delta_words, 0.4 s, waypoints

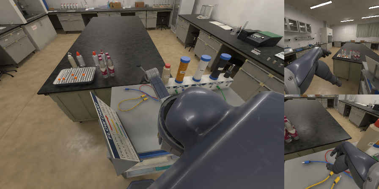R 0 544 667, -49 84 22, 47 5 88, 15, tips 15 26 124, 15 69 125, 6 43 74, -10 40 66, -22 38 59. L -459 241 -271, 18 61 77, 67 50 -55, 96, tips 15 12 123, 21 -106 124, 4 -106 125, -13 -107 122, -28 -104 102. Base. Head -50 46. Camera 693, 0 72 69, 100 0 0

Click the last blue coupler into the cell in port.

R left 98 down 78 away 61 tipaway 3 ccw 26 open 1t500500500i500500500m500500500r500500500l500500500 L right 0 B500500500
